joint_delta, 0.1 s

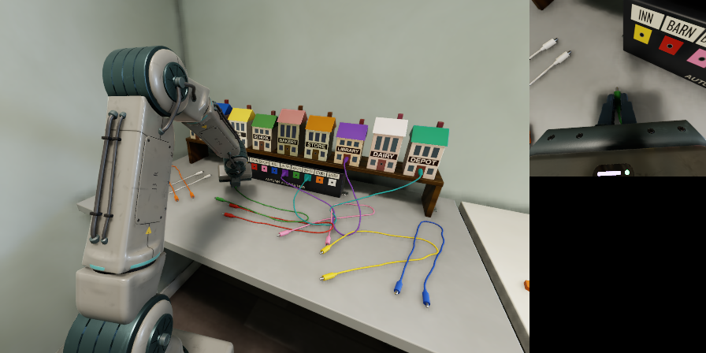R joints -3 21 -8 112 64 20 -81, 645 25 19, 60 23 -77, 37 -93 0, 10. Torso joints 310. Base. Camera -112 -253 430, 88 19 -43, 21 -98 1

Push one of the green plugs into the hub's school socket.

R450474447491420506619490 B500500500
